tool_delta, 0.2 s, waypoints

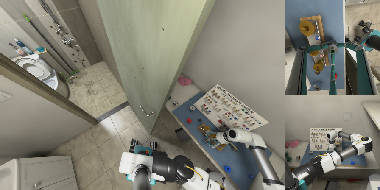R 566 898 81, 0 100 0, -100 0 5, 35, tips 0 -23 198, 22 10 199, -19 14 199. Base. Camera 1831, -1 86 51, 100 1 0

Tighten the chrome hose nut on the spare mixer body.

R499501480500500499503t500498500i501501500m498500500 B500500500
